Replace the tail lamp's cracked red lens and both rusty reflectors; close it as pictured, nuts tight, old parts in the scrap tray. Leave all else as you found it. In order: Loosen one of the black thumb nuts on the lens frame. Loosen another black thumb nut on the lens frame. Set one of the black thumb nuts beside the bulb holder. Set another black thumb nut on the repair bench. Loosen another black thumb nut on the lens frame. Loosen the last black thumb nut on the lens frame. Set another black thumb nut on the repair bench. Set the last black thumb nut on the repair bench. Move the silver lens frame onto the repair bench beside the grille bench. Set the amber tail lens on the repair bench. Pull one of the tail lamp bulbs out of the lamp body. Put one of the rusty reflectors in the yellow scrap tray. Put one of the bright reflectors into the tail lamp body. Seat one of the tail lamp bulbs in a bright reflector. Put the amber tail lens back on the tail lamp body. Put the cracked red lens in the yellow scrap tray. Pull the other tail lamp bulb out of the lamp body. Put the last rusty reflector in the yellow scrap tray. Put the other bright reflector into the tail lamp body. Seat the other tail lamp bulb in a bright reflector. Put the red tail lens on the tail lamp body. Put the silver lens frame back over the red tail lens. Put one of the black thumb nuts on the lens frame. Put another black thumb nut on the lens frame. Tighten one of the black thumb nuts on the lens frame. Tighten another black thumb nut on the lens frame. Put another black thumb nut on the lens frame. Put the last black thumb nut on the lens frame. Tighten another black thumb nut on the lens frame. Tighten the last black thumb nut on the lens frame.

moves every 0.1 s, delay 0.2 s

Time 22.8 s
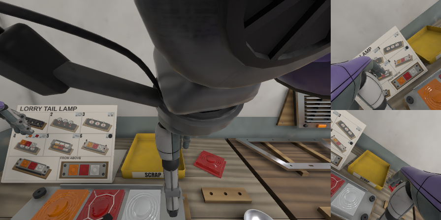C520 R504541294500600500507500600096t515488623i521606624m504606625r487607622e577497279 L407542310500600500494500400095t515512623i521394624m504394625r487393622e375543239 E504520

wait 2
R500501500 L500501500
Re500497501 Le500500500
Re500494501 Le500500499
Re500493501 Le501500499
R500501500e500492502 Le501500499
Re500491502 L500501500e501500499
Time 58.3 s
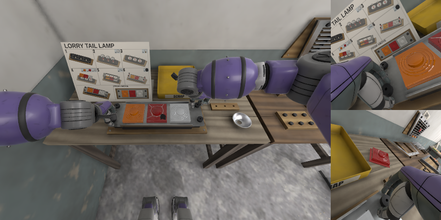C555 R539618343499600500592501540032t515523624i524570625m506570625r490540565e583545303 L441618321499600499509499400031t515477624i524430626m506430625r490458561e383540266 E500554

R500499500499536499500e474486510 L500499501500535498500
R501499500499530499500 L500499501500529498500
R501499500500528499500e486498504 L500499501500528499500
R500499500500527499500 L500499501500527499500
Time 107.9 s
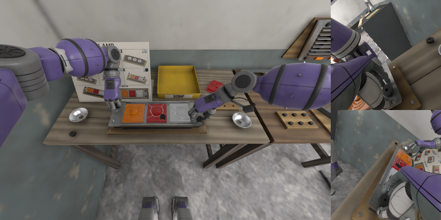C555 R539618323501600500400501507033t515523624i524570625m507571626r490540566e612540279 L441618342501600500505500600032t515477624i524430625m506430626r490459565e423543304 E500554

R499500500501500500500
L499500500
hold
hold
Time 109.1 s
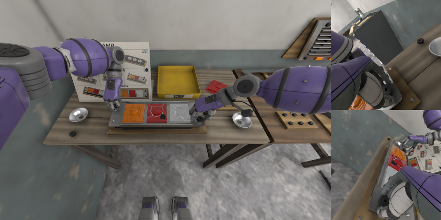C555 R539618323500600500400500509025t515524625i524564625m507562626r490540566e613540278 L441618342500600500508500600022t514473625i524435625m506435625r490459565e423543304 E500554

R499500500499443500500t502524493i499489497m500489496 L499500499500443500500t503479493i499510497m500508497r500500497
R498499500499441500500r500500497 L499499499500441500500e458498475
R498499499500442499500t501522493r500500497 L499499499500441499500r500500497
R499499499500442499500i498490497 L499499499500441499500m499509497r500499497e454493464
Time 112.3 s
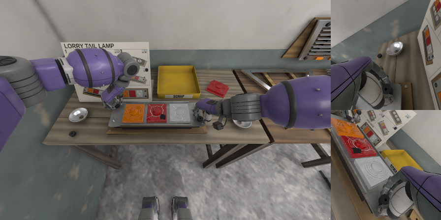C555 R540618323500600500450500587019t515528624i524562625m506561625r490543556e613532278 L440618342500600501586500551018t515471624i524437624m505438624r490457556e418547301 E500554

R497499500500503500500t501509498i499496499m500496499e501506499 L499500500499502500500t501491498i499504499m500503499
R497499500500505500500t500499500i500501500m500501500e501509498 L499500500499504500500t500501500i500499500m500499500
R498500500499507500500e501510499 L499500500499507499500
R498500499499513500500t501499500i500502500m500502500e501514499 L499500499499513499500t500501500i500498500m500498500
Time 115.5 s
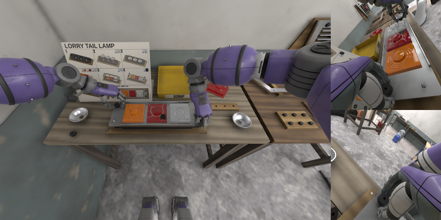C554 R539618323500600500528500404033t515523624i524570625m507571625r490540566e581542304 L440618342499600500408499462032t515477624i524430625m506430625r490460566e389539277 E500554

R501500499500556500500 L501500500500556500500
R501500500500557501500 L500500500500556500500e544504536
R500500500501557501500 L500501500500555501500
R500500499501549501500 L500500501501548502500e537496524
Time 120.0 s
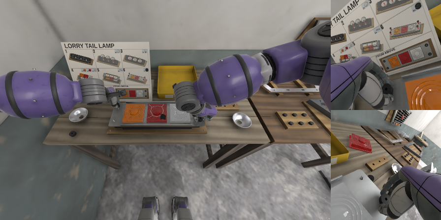C555 R540618323500600500592500540018t515530624i524563625m506564624r490542556e579532306 L441617341501600500545500411018t515470624i524437625m507437625r490457556e392542280 E500554

R499500500500444501500e560518459 L500500500499444501500
R499500500500443501500t503519494i498490497m500490496r500501500e562525447 L500500500499443501500
R500500500500443501500e551516447 L500500500498444501500e531509519
R500500501501441500500 L500500499498443500500e530496519
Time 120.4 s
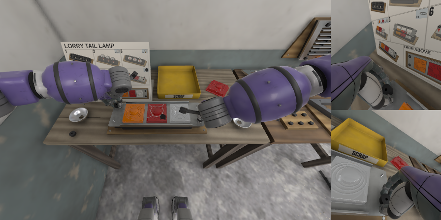C555 R539618323500600499528501596018t514531624i524563625m506564625r490542556e598533294 L440617342501600501597499475018t514471624i524438625m507438625r490457556e406548293 E500554

R500499501501457501500e519490476 L500499500498458500500e521489515
R500497501500482501500 L500498500499482500500
R499498501500495501500e504503494 L500499499499495500500e503493504
R499497501 L500496500
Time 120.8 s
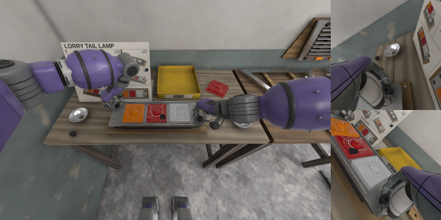C554 R539617323501600500453500588018t515530624i524562625m506563624r490543556e613534278 L440617342500600501588500547018t514471624i524438625m506438625r490457556e417548300 E500554

R500498500
hold
hold
R500498501 L499499499e500495501
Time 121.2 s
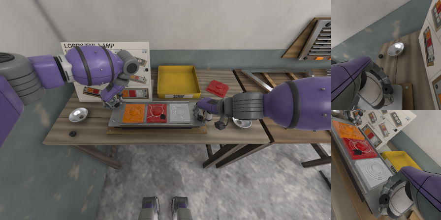C555 R540616323500600500449500586018t515530624i524562625m506563624r490543556e615534276 L440616342500600500586500551018t515471624i524438625m506438625r490457556e418546301 E500554

R503492501500502500500t504520493m500491497e504502493 L496492499500501500500e497488500
R510486500500505500500e509503485 L490486500500504500500e491482498
R527490499500512500500 L473489500500512500500e479483491
R542498499500518500500 L459498498500519500500e469489483
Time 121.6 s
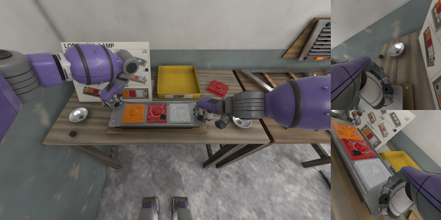C555 R540616323500600500450500586018t515530624i524562625m506563624r490543556e615534275 L440616341500600500586500551018t515471624i524438625m506438624r490457556e417543301 E500554

R541510499500518500500 L459510499500518500500e472496481
R531523499500514500500 L469523499500514500500
R518532501500508500500 L483531500500508500500
R506535501e497518505 L495534500
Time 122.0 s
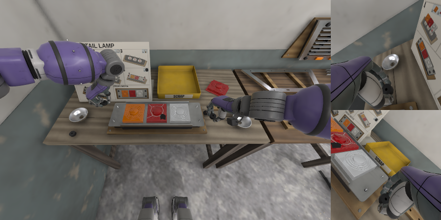C554 R555614323500600500471500596018t517530624i524563625m506563625r490543556e621535264 L426614341500600500595500530018t515471624i524437625m506438624r490457556e407538296 E500554

R501532500e495518508 L500531500t502478493m499508498
R500527499e495514507 L501526499
R500518500 L500517500
R500510500t501519494i497489496 L500510500
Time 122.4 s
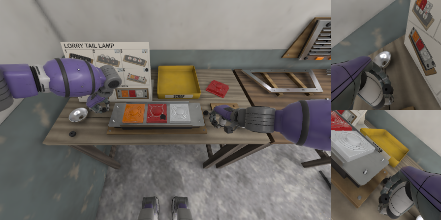C555 R559628322500600500477500597018t517530624i524563625m506563625r490543556e621542264 L421628341500600500597500523018t515471624i524437625m506438625r490457556e407545294 E500554

R500505500 L500505500
R500503500e500505499 L500503500
Re500504499 L500502500
hold
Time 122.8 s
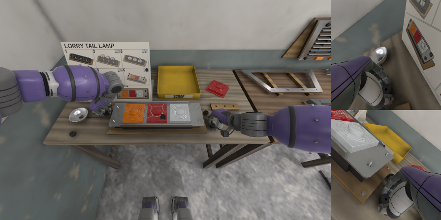C555 R559634322500600500477500597018t516530624i523563625m506563625r490543556e619545266 L421633341500600500597500523018t515471624i524437625m506438626r490457556e408548295 E500554

hold
hold
hold
Rt500510497i500495498m500496498 Lt501489497i499506498m500504498
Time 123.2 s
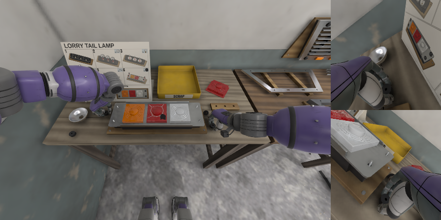C555 R559634322500600500477500597018t516529624i523563625m506563625r490543556e620545265 L421633341500600500597500523018t515471624i524437625m506438626r490457556e408548295 E500554

Rt500499500i500499500m500499500 Lt499500500i500501500m500501500
Ri500501500m500501500 L500500500t500501500i500499500m500499500
Rt500499500i499502500m500502500 Lt500501500i500498500m500498500
Rt500499500i499502500m500502500 Lt500501500i500498500m500497500
Rt500497500i500503500m500503500 Lt500502500i500497500m500497500
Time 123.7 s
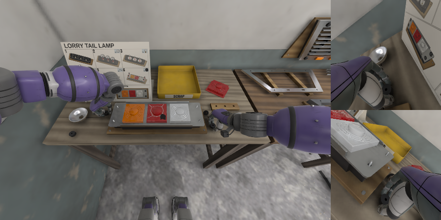C555 R559634322500600500477500597022t516527624i523564625m506564625r490543556e620545265 L421633341500600500597500523021t515473624i524436625m505437626r490457556e408548295 E500554

Rt500493500i500507500m500507500r500498504 Lt500507500i500493500m500492500r500501504
Rt499492500i501506500r500499505 Lt500506500r500502506
Rt499493500r500499505 Lt500504500m501495500r500503507
Rt499495500r500499505 Lr500501506
Rt499497500r500499505 Lr500500504
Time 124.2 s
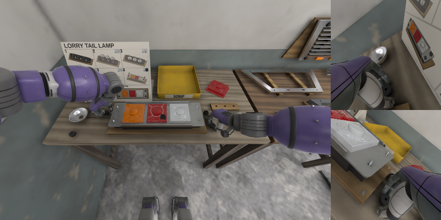C555 R559634322500600500477500597031t516524624i523570625m506569625r490542558e620545265 L421633341500600500597500523031t515477624i524430625m506431625r490458558e408548295 E500554

Rt499499500r500499504
R500499500 L500499500r500500501
R500498500t499501501m500500501 L500498500r500500501
R500496500t500502500 L500496500
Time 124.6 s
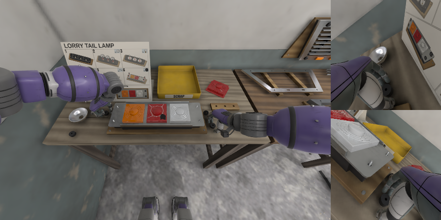C555 R559634322500600500477500597039t515518624i524572625m506572625r490541565e620545265 L421633341500600500597500523035t515478624i524428625m506428625r490460565e408548295 E500554

R500494500t500503500 L500494500
R500486500 L500488500
R500474500 L500479500
R500475500 L500468500
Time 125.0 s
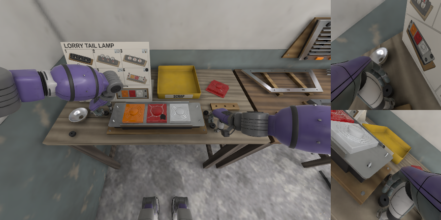C555 R559632322500600500477500597037t515520624i524572625m506572626r490540566e620544264 L421632341500600500597500523036t515479624i524428625m506428625r490460566e408547295 E500554

R500487500 L500458500
R500497500 L500453499500502500500
L498454497499505500500
L494465492499513500500e483479485
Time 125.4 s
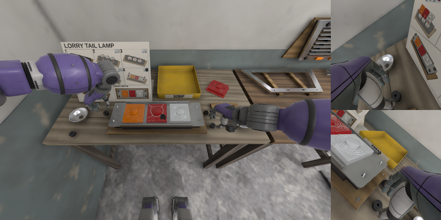C555 R559623322500600501477499597036t515521624i524572625m506572626r490540566e622541262 L421618341500600501597500523036t515479624i524428625m506428625r490460566e404541293 E500554

L489482485500525500500e475484475
L485494481500532500500e469490466
L485500479500533500500e469496462
L487499482500530500500
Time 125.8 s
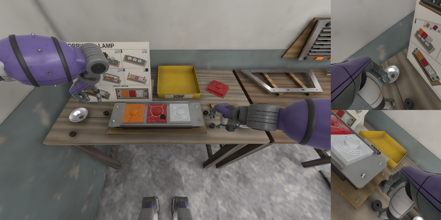C555 R559624323500600501477499597036t515521624i524572625m506572626r490540566e621541262 L419604337500600500600500502036t515479624i524428625m506428625r490460566e395533286 E500554

L491499486500523500500
L494499491500515500500
hold
L499501500500501500500
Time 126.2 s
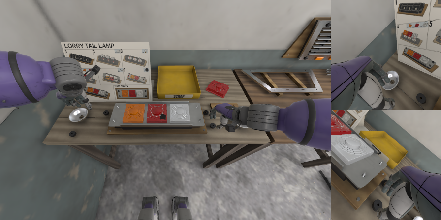C555 R559624322500600500477500597036t515521624i524572625m506572626r490540566e622541262 L414603330500600500593500463036t515479624i524428625m506428625r490460566e384531270 E500554

hold
hold
hold
hold
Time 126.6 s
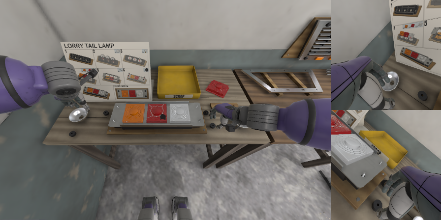C555 R559624322500600500477500597036t515521624i524572625m506572626r490540566e622541262 L412603329500600500589500454036t515479624i524428625m506428625r490460566e383532267 E500554

R499500501
hold
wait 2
R500477500t500505500i500496500m500494499
R497456501499501500500t500511500i500490500m500488499
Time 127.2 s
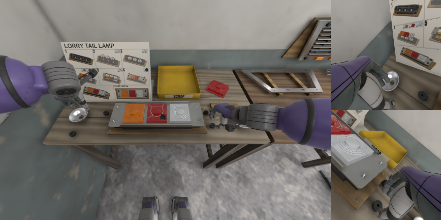C555 R559624323500600500477500597036t515521624i524572625m506572626r490540566e622541262 L412603328500600500589500454036t515479624i524428625m506428625r490460566e383532267 E500554

R481460507498502499500t500511500i500489500m500488500
R465476514496503499500t500510500i500490500m500495500 L500500500
R453489519494504499500t500503500i500496500m500496500
R449497521494504499500t500501500i500499500m500499500e463498559
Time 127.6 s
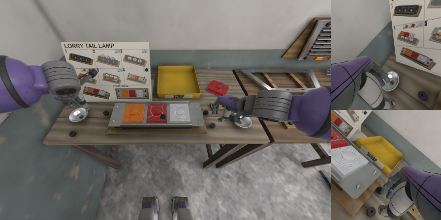C555 R558612323500600500479500598022t515528624i524566625m506564625r490540566e622537263 L412603329500600500589500454036t515479624i524428625m506428625r490460566e383532268 E500554

R449500521495504499500t501505498i499498499m500496499e458498555
R448499521495504500500t500502500i500499500m500499500e454499550
R449500520494505500500t501505499i500498500m500497499
R449499521494505499500t501511496i499495498m500495497r500500497
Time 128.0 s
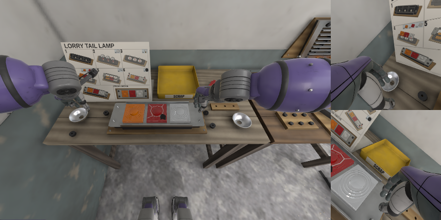C555 R535608332501600491485509598010t515534624i524559625m506559625r490540566e607537286 L413603329500600500589500454036t515479624i524428625m506428625r490460566e383532268 E500554

R449500520495504499500t500499500i500500501m500501500r500500501
R448500520495504500500r500500501
R449500520495504500500t499493503i501503501
R452501520495504500500m500501501
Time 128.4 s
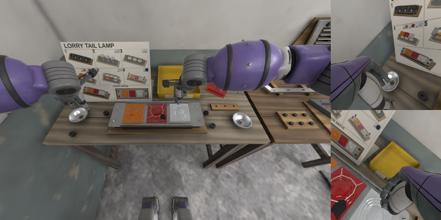C555 R516608339501598483491518598000t516542622i523556624m506555623r490540564e585537303 L413603328500600500589500454036t515479624i524428625m506428625r490460566e383531267 E500554

R462505516497503500500
R476509509498502500500
R489507504
R498502502
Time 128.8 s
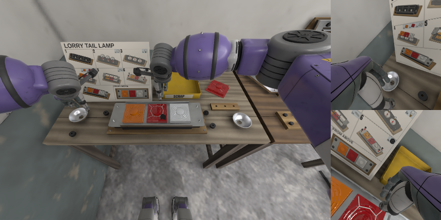C555 R493609348501597474498526596008t515535625i524558625m506558625r490540566e563539310 L413603328500600500589500454036t515479624i524428625m506428625r490460566e383532267 E500554

hold
hold
R500509500
R500517500
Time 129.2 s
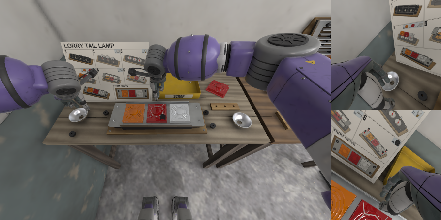C555 R490610349500596473498527596008t515535625i524559625m506558625r490540566e559541310 L413603328500600500589500454036t515479624i524428625m506428625r490460566e383532267 E500554

R500518501
R500514502
R500512502
R500509500
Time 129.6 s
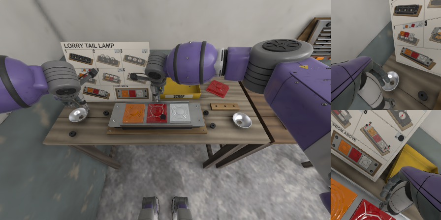C555 R490616349500596473498527596008t515535625i524559625m506558625r490540566e558544310 L413603328500600500589500454036t515479624i524428625m506428625r490460566e383532267 E500554

R501506500
hold
hold
R500501500t500501499i500498500m500497500
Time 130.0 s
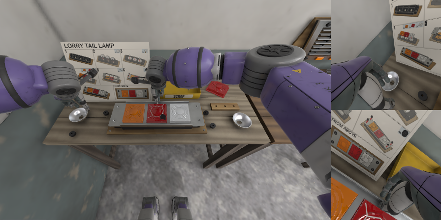C555 R490619350500596473498527596008t515535625i524559625m506558625r490540566e557546310 L413603328500600500589500454036t515479624i524428625m506428625r490460566e383532267 E500554

R500501499t500501500i500496500m500495500
Rm500495500
R501501498i500496500m500495500
Ri500496500m500496500
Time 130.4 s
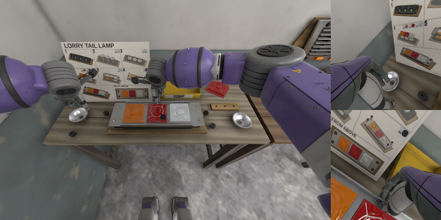C555 R490620350500596473498527596005t515536624i524556625m506555625r490540566e557546310 L413603328500600500589500454036t515479624i524428625m506428625r490460566e383532267 E500554

R500501499t500499500i500496500m500500499
Rt502519493i498493497m499491495r500500499
Rt505536481i496485492m498483489r500500497
Rt507547469i494479487m498477485
Rt507545470r500500497
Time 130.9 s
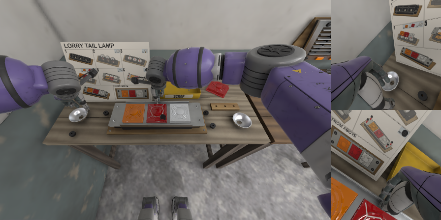C555 R490620349500596473498527596001t515536624i524553626m506553625r490540566e558546310 L413603328500600500589500454036t515479624i524428625m506428625r490460566e383532267 E500554

Rt507545471r500500497
R500498499m498477485
R501494499r500500497
R500491500
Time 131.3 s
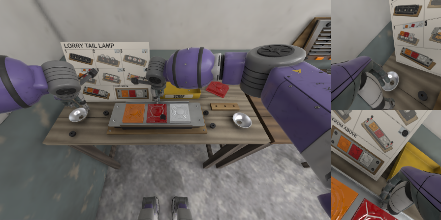C555 R490620349500596474498526596000t515539624i524552624m506552625r490540562e558546310 L413603328500600500589500454036t515479624i524428625m506428625r490460566e383532267 E500554

R500490501r500501497
R500491500
R500491500
R500488500r500501498
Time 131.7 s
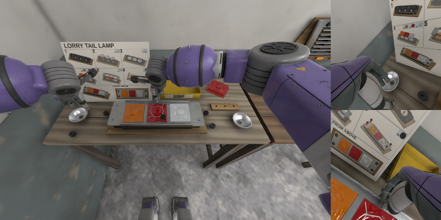C555 R490617349500597474498526597000t515539624i524552624m506552625r490541559e558544310 L413603328500600500589500454036t515479624i524428625m506428625r490460566e383532267 E500554

R500485500
R500481500
R500481500498500499500
R500487500
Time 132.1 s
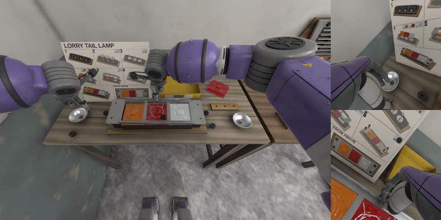C555 R490612349500597474498526597000t515539624i524552624m506552625r490542556e559542310 L413603328500600500589500454036t515479624i524428625m506428625r490460566e383532267 E500554

hold
R500499500
hold
R500498500 L500499500
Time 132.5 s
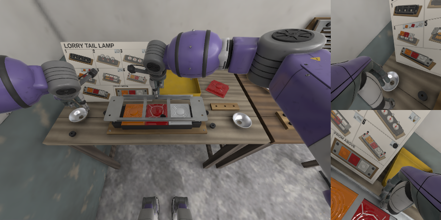C555 R490607349501596473498527596000t515539624i524552624m506552625r490542556e559539311 L413603328500600500589500454036t515479624i524428625m506428625r490460566e383532267 E500554

R500497500 L499498500
R500497500e503501504 Le498504499
Re505505507 L500499500e496510499
Re506510509 Le495516498
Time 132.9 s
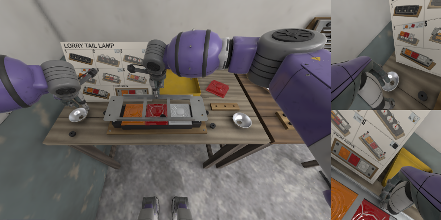C555 R490607349501596473498527596000t515539624i524552624m506552625r490542556e559539311 L412603328500600500589500454036t515479624i524428625m506428625r490460566e383531267 E500554

Re506509508 Le495516497
Re505512509 Le495518498
Re504511508 L500499500e496518498
R500498500e503511507 L500500500e497518499
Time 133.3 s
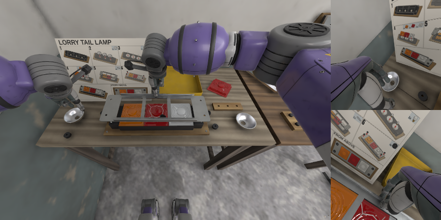C555 R490600344501596473498527596000t515539624i524552624m506553625r490542556e561536309 L412596324500600500589500454036t515479624i524428625m506428625r490460566e381530262 E500554

R500498501e503509505 L500500500e498515499
Re502509504 Le498512500
R499499500 L500500500
L500501500
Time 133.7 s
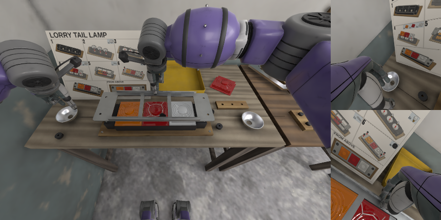C555 R490591340501596473498527596000t515539624i524551624m506553625r490542556e563532308 L412587319500600500589500454036t515479624i524428625m506428625r490460566e380529257 E500554

hold
hold
hold
hold
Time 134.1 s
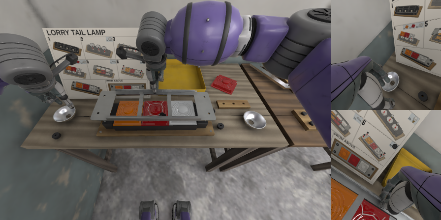C555 R490589339501596474498526596000t515539624i524551624m506552625r490542556e563531307 L412585318500600500589500454036t515479624i524428625m506428625r490460566e379528256 E500554

R515499500499502500500 L512502500500508500500t500504500i500496500m500496500
R531499500499504500500 L525503501500517500500t500509500i500490500m500490500
R545499500498506499500 L536503502500524500500t500509500
R552498500498507499500 L543503502500529500500
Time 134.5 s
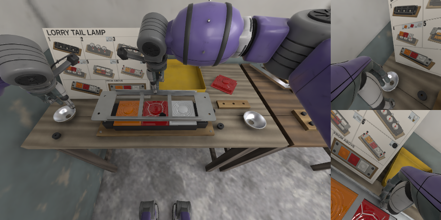C555 R490589339501596473499527596000t515539624i524551624m506552625r490542556e565531307 L413585318500600500588500453036t515479624i524428625m506428625r490460566e380528257 E500554

R553498500498507499500 L545504502500531500500
R553498500498507499500 L545505502500531499500
R554499500498508499500 L545505502500531499500
R555499500498510499500 L546505502500532499500e510498517
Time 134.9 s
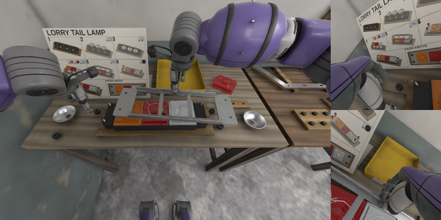C555 R513589339499596473509527596000t515539624i524551624m506553625r490542556e582531301 L432587320499600500560500420055t514488624i524418625m507418625r490460566e382528262 E500554

R555499501498512499500 L546504502500531500500
R553498502499513499500i495481490m498476484r500501500 L543503503500529500500
R549497503499514500500 L534503502500524499500
R547499502499516500500 L524503501500518499500
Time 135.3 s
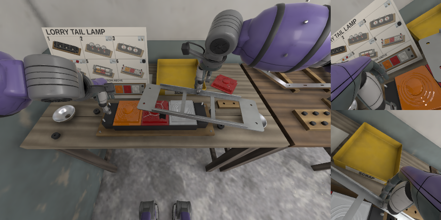C555 R537588339496596472523529593000t515539624i524551624m506553625r490542556e598530291 L452588320499600500517500401055t515488624i524418625m507418625r490460566e386527269 E500554

R546499502499516500500 L513501501500509499500
R546499502499515500500e517497480
R545499502499515500500i495479489e514497482
R545499502499516500500e514499481
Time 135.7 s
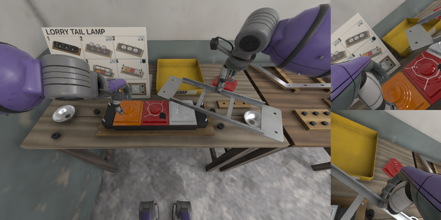C555 R557588340489596474544528585000t515539624i523552624m506552625r490543556e609531281 L463589321499600500490500401055t515488624i524418625m507418625r490460566e389528274 E500554

R545499503499516500500e511500484
R545500503499515500500e510500485
R544499502499515500500
R544499501499515500500
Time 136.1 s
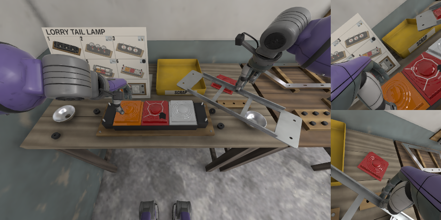C555 R577588342483596477563529573000t515539624i524552625m506552625r490543556e614531274 L463589321500600500490500401055t515488624i524418625m507418625r490460566e389528274 E500554

R545498502500515500500
R544499502499515500500
R545499503499516500500
R545499502500516500500
